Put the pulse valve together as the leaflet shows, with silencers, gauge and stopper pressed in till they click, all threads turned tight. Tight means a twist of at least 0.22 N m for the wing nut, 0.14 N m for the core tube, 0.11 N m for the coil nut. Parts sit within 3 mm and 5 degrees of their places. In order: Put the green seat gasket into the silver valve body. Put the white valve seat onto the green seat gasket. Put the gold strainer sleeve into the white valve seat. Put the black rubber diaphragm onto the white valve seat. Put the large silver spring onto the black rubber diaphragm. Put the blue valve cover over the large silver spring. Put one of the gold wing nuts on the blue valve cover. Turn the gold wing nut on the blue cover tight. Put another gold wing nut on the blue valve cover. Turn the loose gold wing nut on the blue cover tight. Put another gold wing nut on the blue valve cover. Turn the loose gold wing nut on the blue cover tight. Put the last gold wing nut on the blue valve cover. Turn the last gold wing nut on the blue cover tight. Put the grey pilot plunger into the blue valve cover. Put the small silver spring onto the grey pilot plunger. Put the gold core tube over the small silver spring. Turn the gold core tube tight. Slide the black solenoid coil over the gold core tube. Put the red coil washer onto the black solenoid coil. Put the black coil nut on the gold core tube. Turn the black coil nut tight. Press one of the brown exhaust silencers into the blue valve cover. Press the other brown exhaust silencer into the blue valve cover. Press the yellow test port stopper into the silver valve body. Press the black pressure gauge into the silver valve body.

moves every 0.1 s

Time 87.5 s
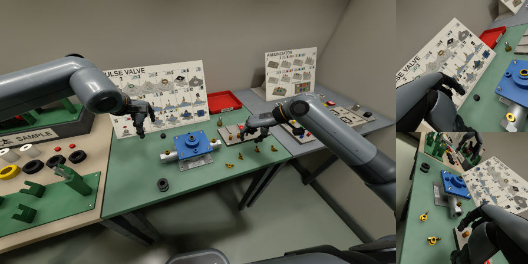C545 R554607353497600503406496534020t517522624i526575625m506543575r487541566e619579269 L450584348500600501495500400046t517496624i527411625m506456575r487460566e381535265 E492545

R481528490498494497500t500499499i500496499 L446487497500486500500
R486521492499496498500t501514497i499485496m500500498r500500498 L446487494499485500500
R493511496500498499500t500502500i500496500m500501500r500500501 L447487491499485500500
R498504499t500508499i499492499m500500499r500500499 L448488488500485500500
Rt502518494i499483494m500500497r500500498 L450488485500486500500
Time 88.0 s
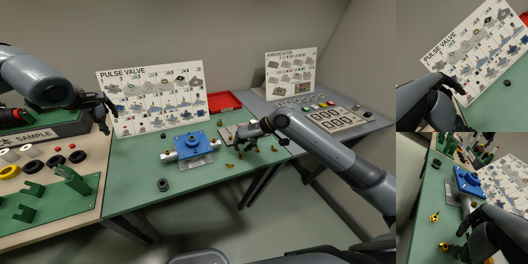C545 R548617350500600501404500527007t517530623i525563624m506544574r487540566e617582270 L421577344500600500522500403046t517496624i527411625m506456575r487460566e376529245 E492545

Rt500501500i500499500m500500501r500500501 L454488484500487501500
Rt500493502i501508503 L462490486499489501500
Rr500500502 L472493489499491500500
L485496494500495500500
L495498498500498500500
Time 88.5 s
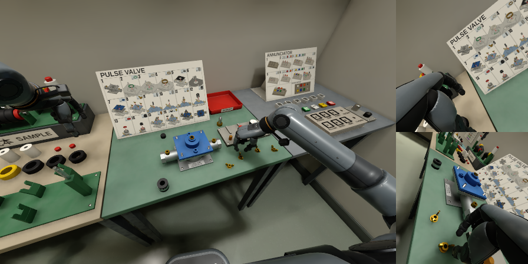C545 R548617350500600501404500527009t517528624i525565625m506544575r487540567e617582270 L403573337500600500540500408046t517496624i527411625m506456575r487460566e377525233 E492545

L500500500
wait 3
L500500500
hold
hold
R500505500
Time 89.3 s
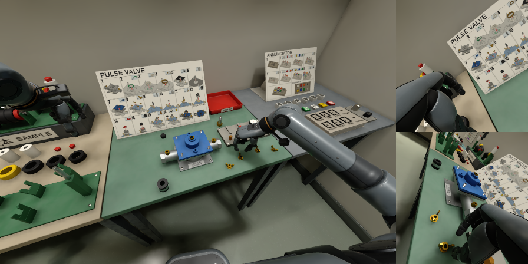C545 R548617350500600501404500527010t517527624i525565625m506544575r487540567e617582270 L403573337500600500540500408046t517496624i527411625m506456575r487460566e377525233 E492545

R500511500
R500514500
R500514501
R500512500
R500508500
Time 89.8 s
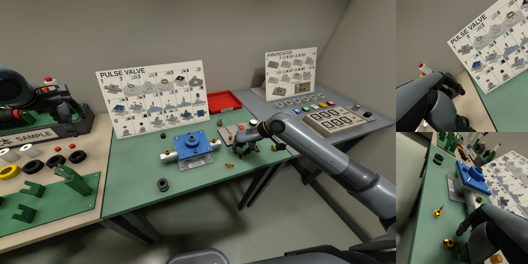C545 R548623350500600501404500527010t517527624i525565625m506544575r487540567e616584269 L403573337500600500540500408046t517496624i527411625m506456575r487460566e377525233 E492545

R500504500 L500500500
hold
hold
hold
Rt499506500i499493500
hold
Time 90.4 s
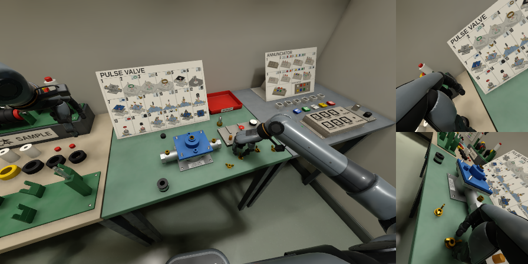C545 R548624350500600501404500527007t517530624i525562626m506544575r487540567e616584269 L403573337500600500540500408046t517496624i527411625m506456575r487460566e377525233 E492545

Rt500506500i500493499
Rt500505500i499492499
Rt500505500
Rt500505500
Rt500505500i499496500
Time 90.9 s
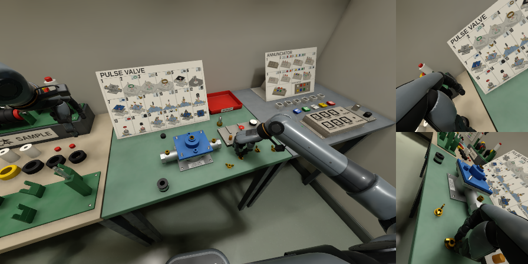C545 R548624350500600501404500527000t516537624i524554625m506544575r487540567e616584269 L403573337500600500540500408046t517496624i527411625m506456575r487460566e377525233 E492545

Rt501503499i500497499
Rt501507497i499492496m500500498r500500498
Rt502512495i499487493m500500497r500500497
Rt502514495i499486494
Ri499487495m500500497r500500497 L500500500
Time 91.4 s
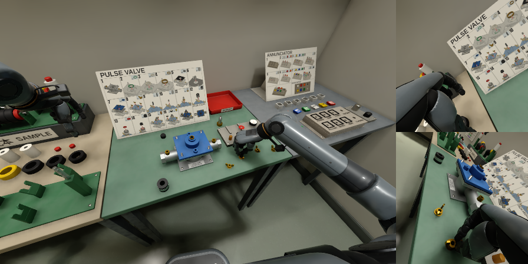C545 R548624350500600501404500527000t515539623i524552624m506544572r487540564e616584269 L403573337500600500540500408046t517496624i527411625m506456575r487460566e377525233 E492545

Rm500500497r500500497
Rt504512496i499488494m500500497
Rm500500497r500500497
R500499500
R500496500m500500497r500500497
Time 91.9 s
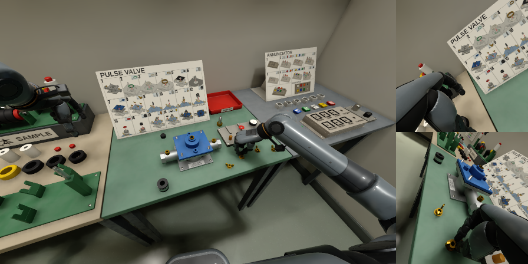C545 R548624350500600501404500527000t515539623i524552624m506544568r487541560e616584269 L403573337500600500540500408046t517496624i527411625m506456575r487460566e377525233 E492545

R497489501
R492479503500501501500m500500497r500501498
R483471507499502501500
R472468512499502502500
R462469517500502502500t505512496m500501498r500501499
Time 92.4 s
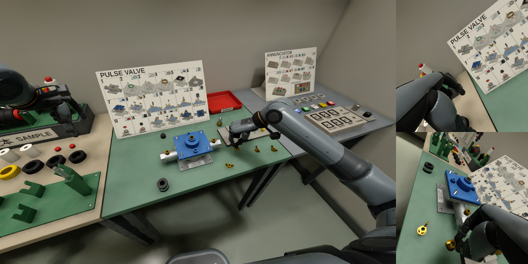C545 R538611354498600501405498530000t515539623i524552624m506544565r487542558e614583276 L403573337500600500540500408046t517496624i527411625m506456575r487460566e377525233 E492545

R457473519500502502500
R454476519500502502500
R453479519500502502500
R453482520500502503500
R454484520500503503500
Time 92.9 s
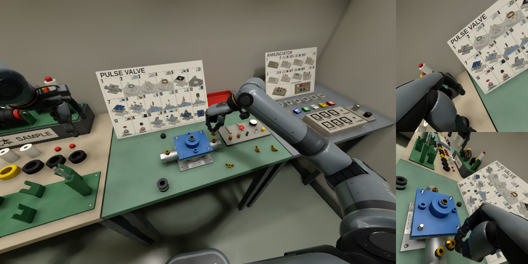C545 R513599364494600500406495533000t516539623i524552624m506545563r487542557e600583296 L403573337500600500540500408046t517496624i527411625m506456575r487460566e377525233 E492545

R460489517
R470499513501502502500
R482504508
R493503503
hold
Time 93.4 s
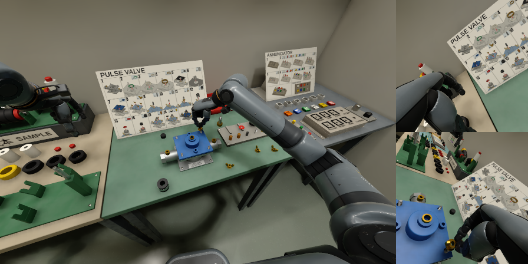C545 R502598369492600500407493536000t516539623i524552624m506545563r487542557e590583304 L403573337500600500540500408046t517496624i527411625m506456575r487460566e377525233 E492545

hold
hold
R501501500500500499500
R502502501499500497500
R503503501498500497500
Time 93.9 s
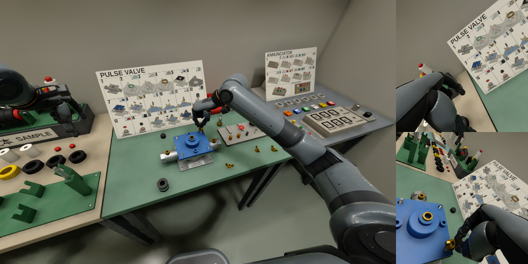C545 R503599369495600500407495536000t516539623i524552624m506545563r487542557e590582305 L403573337500600500540500408046t517496624i527411625m506456575r487460566e377525233 E492545

R501504501
R500504500
R500503500
R500502499
R500502500
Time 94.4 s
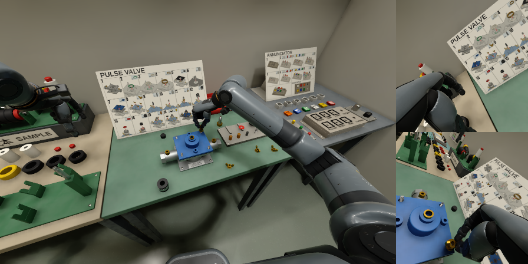C545 R503601369495600499407496536000t516539623i524552624m506545563r487542557e589582305 L403573337500600500540500408046t517496624i527411625m506456575r487460566e377525233 E492545

R500502500
R500504500
R500504500
R500503500
hold
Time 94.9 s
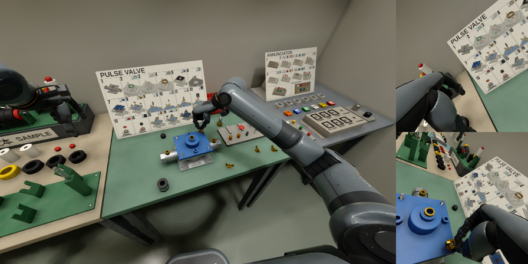C545 R503603369495600499407496536000t516539623i524552624m506545563r487542557e589583304 L403573337500600500540500408046t517496624i527411625m506456575r487460566e377525233 E492545

hold
Rt504510497i499490496
R499500500500501500500t502503499i500497499
R500500499500506500500t500499500i500501500
R502500497500511499500t500499500i500501500
R503500496500513498500t500498500i500502500
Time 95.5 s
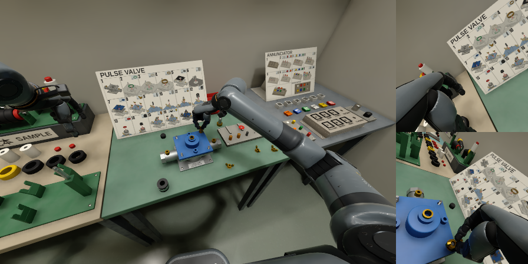C545 R503602369496600499411497546000t515538623i524554625m506545563r487542557e590584303 L403573337500600500540500408046t517496624i527411625m506456575r487460566e377525233 E492545

R503500494500514498500t501497500i500502499
R503500493500514499500t501492500i500505499m500500502r500499502
R503500494501514499500t502485501i501513500m500499505r500499505
R502500494501514498500t503480500i502518500m500500506r500498506
R501499495500514498500t501488500i501513500m500500506r500499506
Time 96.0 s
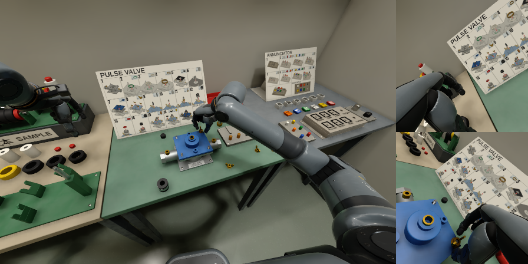C545 R504602366499600501426498567019t517522623i526570624m506544568r487540562e592585301 L403573337500600500540500408046t517496624i527411625m506456575r487460566e377525233 E492545

R500500495500514499500t500497500i500505500m500500506r500499505
R500500494500513499500i500499501m500499505
R501500496500508499500r500500502
Rm500500502
hold
hold
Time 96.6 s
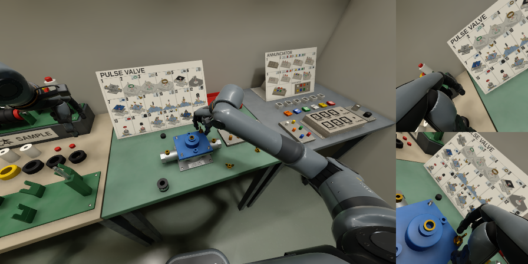C545 R505602364500600501437499578019t517522623i526571625m506544575r487540566e592587300 L403573337500600500540500408046t517496624i527411625m506456575r487460566e377525233 E492545

R503500503
R507500506
R512500507
R515500504
R518500497
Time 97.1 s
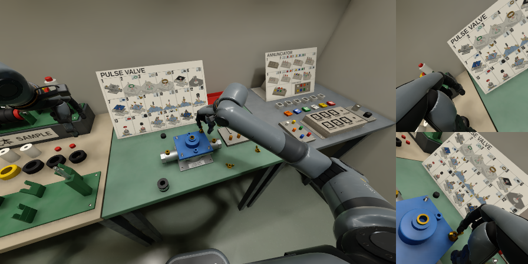C545 R509602366500600501437499577020t517522623i526572625m506544575r487540566e594586299 L403573337500600500540500408046t517496624i527411625m506456575r487460566e377525233 E492545

R518500489
R511500482i499496499
R500501478i499494499
R487501482i499492498
R478500489
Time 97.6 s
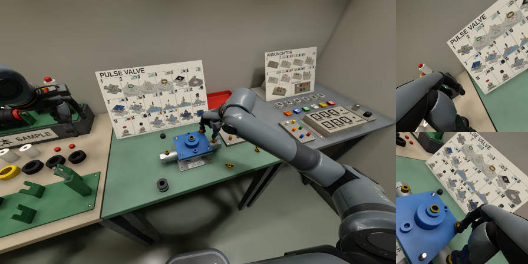C545 R511603359500600501437499578019t517522623i526571625m506544575r487540566e598587294 L403573337500600500540500408046t517496624i527411625m506456575r487460566e376525233 E492545

R476500500i499496499
R481501511i500501501
R490501519i500504501
R501501522i500506502
R514501517i500507502
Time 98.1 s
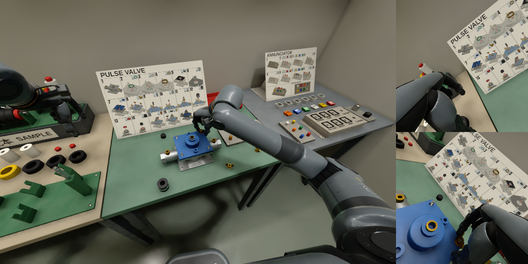C545 R505603365500600501437499577016t517522623i525566624m506544575r487540566e592587300 L403573337500600500540500408046t517496624i527411625m506456575r487460566e377525233 E492545

R521500509i500507501
R523500498
R519501488i500501500
R510501481
R500500478i499495500 L501500500
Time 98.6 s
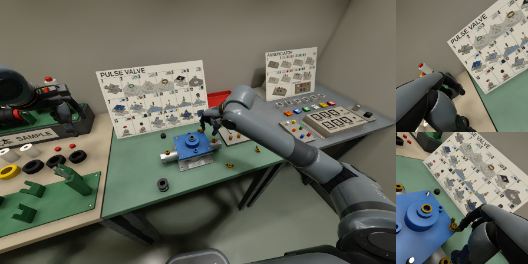C545 R513603363500600501437499578022t517522623i526577626m506544575r487540566e598586295 L403573337500600500540500408046t517496624i527411625m506456575r487460566e377525233 E492545

R489501481i499493499
R477501486i499491499 L499499499
R474500497i499493499
R478500509i500499500 L497500499
R489501519i500503500 L499501500
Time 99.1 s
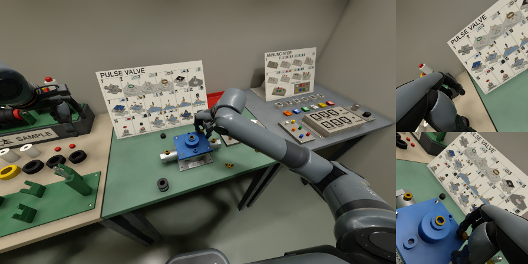C545 R505603360500600501437499578016t517522623i525566624m506544575r487540566e593588299 L403573338500600500540500408046t517496624i527411625m506456575r487460566e377525233 E492545

R502501523i500505501
R514501517i500506501 L502500501
R521500510i500506501
R522500499
R520500489i500501500
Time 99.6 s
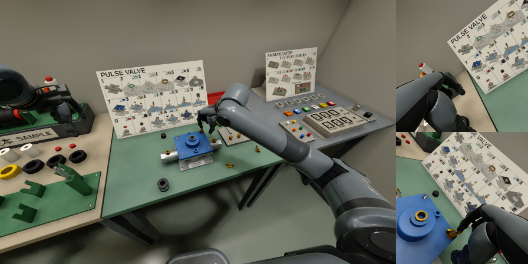C545 R511603366500600501437499577021t517522623i526574625m506544575r487540566e595586298 L403573337500600500540500408046t517496624i527411625m506456575r487460566e377525233 E492545

R512501481i500498500
R501501478i499495499 L501500500
R489501481i499493499
R478501487i499493499 L499500499
R475500498i499493499
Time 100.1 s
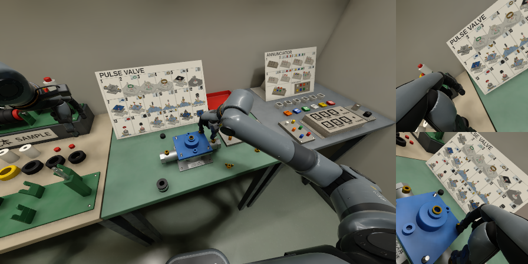C545 R510603359500600501438499578019t517522623i526571625m506544575r487540566e597588295 L403573337500600500540500408046t517496624i527411625m506456575r487460566e376525233 E492545

R478500507
R488501517 L498500500
R499501522i500504501
R511501519i500506502 L501500501
R520500511i500506502
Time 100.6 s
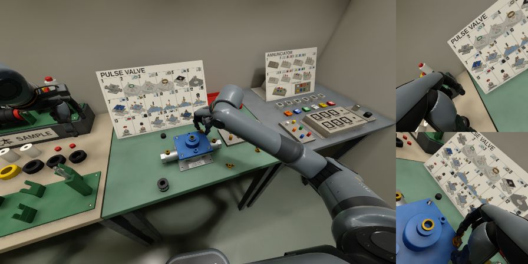C545 R506603366500600501437500577017t517522623i525567624m506544575r487540566e592587300 L403573337500600500540500408046t517496624i527411625m506456575r487460566e377525233 E492545

R524500500i500505501
R521500489i500502500e519496486
R512500482 L502500500
R502501478i499496499
R490501481i499493499
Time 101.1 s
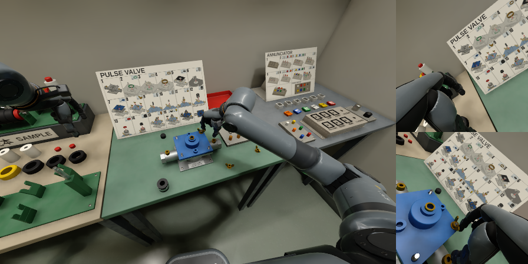C545 R513603361500600501437499578022t517522623i526576626m506544575r487540566e599586294 L403573337500600500540500408046t517496624i527411625m506456575r487460566e377525233 E492545

R479501486i499493499 L499499499
R475500497i499494499
R477500507i500497499
R487501517i500502500 L498501500
R498501521i500504501
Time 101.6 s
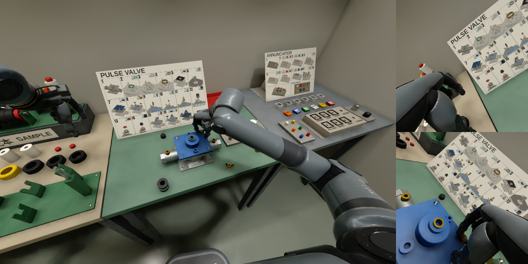C545 R504603362500600501437499578016t517522623i525565623m506544575r487540566e593587299 L403573338500600500540500408046t517496624i527411625m506456575r487460566e377525233 E492545

R511501518i500505502 L501500501
R518500512i500506501
R519500503i500505501
R515500497i500502500
R510500496 L501500501
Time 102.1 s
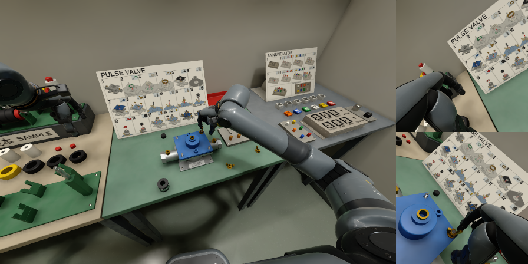C545 R510604366500600501437499577021t517522623i526576626m506544575r487540566e596586298 L403573337500600500540500408046t517496624i527411625m506456575r487460566e377525233 E492545

R506500497i499495500
Ri499492499
Ri499490499
Ri499488498
Ri499487498
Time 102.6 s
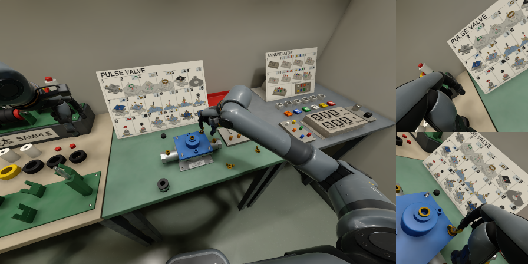C545 R511604365499600501437499577023t517522623i526578626m506544575r487540566e597586297 L403573338500600500540500408046t517496624i527411625m506456575r487460566e377525233 E492545

Ri499486498
Ri499486498
R503501499i498485497 L501499498
R503501498i498485497
R504500496i498484497
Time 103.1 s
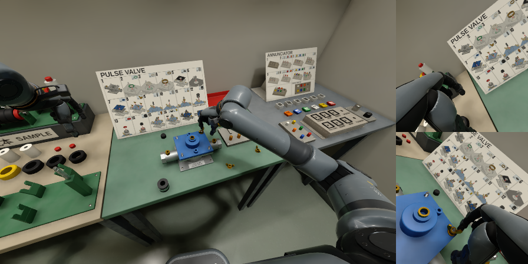C545 R511604366499600501437499577021t517522623i526575625m506544575r487540566e597586297 L403573337500600500540500408046t517496624i527411625m506456575r487460566e377525232 E492545

R505501493
R506501491i498483497
R506501489i498482496
R505501488i498480496
R504501487i498477495
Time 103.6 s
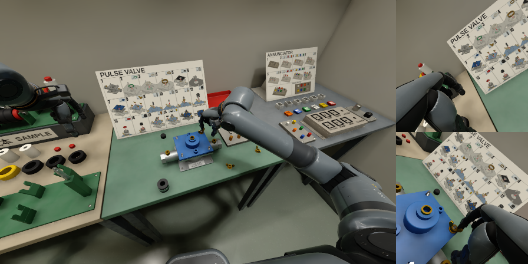C545 R512604363499600502437498578023t517522623i526579626m506544575r487540566e599586295 L403573337500600499540499408046t517496624i527411625m506456575r487460566e377525232 E492545

R503501487i498474494
Ri497471493
R502501488i497469493
Ri497467492
Ri497465491
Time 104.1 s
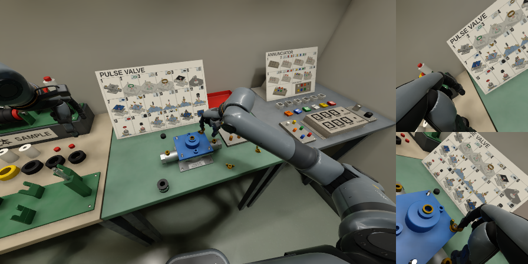C545 R513603362499600502438498579024t517522623i527581626m506544575r487540566e599586293 L403573337500600499540499408046t517496624i527411625m506456575r487460566e377525231 E492545

Ri497464490
Ri497462489
Ri496461488
Ri496460487
hold
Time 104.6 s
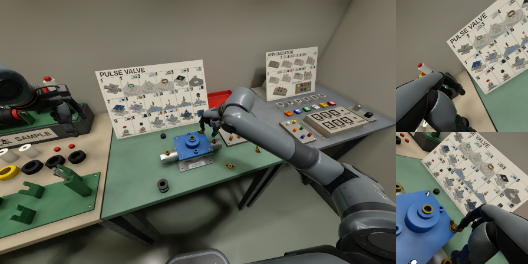C545 R513603362499600502439498579023t517522623i526579626m506544575r487540566e599586293 L403573337500600499540499408046t517496624i527411625m506456575r487460566e377525231 E492545

hold
hold
hold
hold
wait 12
R503501485
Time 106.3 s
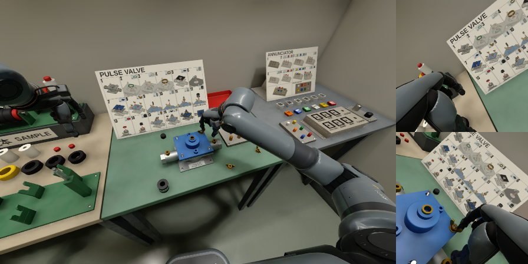C545 R513604362499600502439498579023t517522623i526578626m506544575r487540566e599586293 L403573337500600499540499408046t517496624i527411625m506456575r487460566e377525231 E492545

R503501483
hold
hold
hold
hold
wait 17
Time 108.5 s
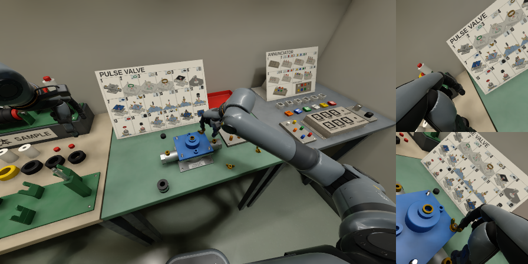C545 R513604361499600502439498579023t517522623i526579626m506544575r487540566e600586292 L403574337500600499540499408046t517496624i527411625m506456575r487460566e377525231 E492545

R501501493
R499501500
R499500503
R501499503
R503497502
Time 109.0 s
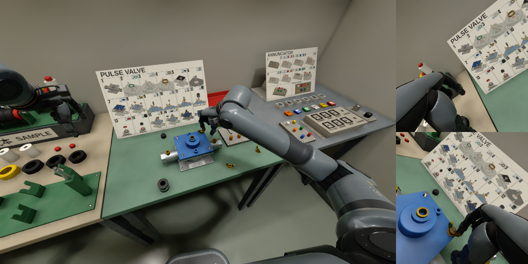C545 R511604366500600501437499578015t517522623i525563623m506544575r487540566e597586296 L403573337500600499540499408046t517496624i527411625m506456575r487460566e378525232 E492545

R504493500i498476489
R504489498i498480491
R503485497i498483492
R502484496i499487494
R501486497i501510505
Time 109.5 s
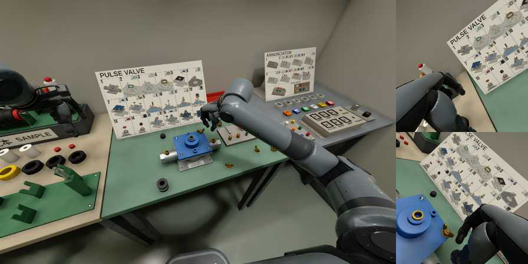C545 R511598367500600501437499578006t517522623i524545616m506544575r487540566e596584299 L403573337500600500540500408046t517496624i527411625m506456575r487460566e377525233 E492545

R499492500i502522509
R498498501i502522507 L499501501
Ri501514503
hold
R501499499
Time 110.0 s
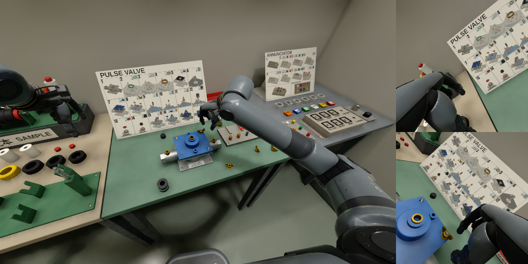C545 R511597367500600501437499578019t517522623i526570624m506544575r487540566e595583300 L403573337500600500540500408046t517496624i527411625m506456575r487460566e377525233 E492545

hold
R502500500 L501500501
R502500500
hold
hold
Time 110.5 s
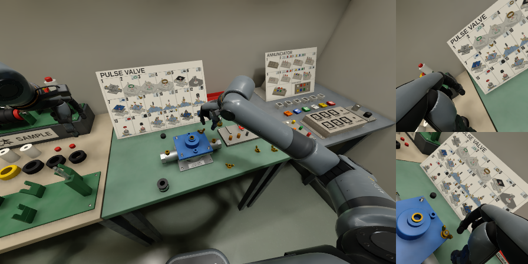C545 R512597367500600501437499578019t517522623i526570625m506544575r487540566e596583299 L403573337500600500540500408046t517496624i527411625m506456575r487460566e377525233 E492545

R509496499500497500500t500504500i500499500
R520495498500494500500t500506500i499497500
R532502496500490500500
R541511495500488500500i499496500
R545516494500487500500t501502500
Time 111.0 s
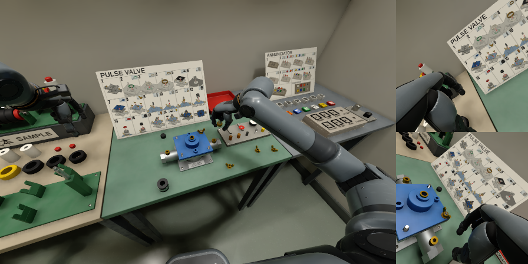C545 R527599365500600501425499567011t517527623i525567625m506544575r487540566e605582292 L403573337500600500540500408046t517496624i527411625m506456575r487460566e377525233 E492545

R546517494500486500500t501512497i499488497m500500498r500500498
R546518495500486500500t500502500i500498500m500499500r500500501
R546518495500487500500t500509497i499491497m500500498r500500499 L499500500
R546519494499487499500t499494502i500506502m500500501r500500501
R545519494499486499500t500494501
